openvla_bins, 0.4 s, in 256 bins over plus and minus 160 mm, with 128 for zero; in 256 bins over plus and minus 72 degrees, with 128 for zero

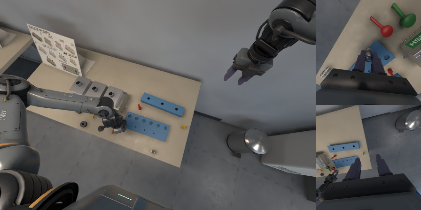R 304 -105 480, 0 36 93, 94 32 -12, 46. L -224 144 777, 0 36 93, -19 -92 35, 21. Base. Head 19 69. Camera 868, 0 -36 -93

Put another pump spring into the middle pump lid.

128 128 128 128 128 128 123 91 69 102 128 128 128 31 128 128 128 128 128
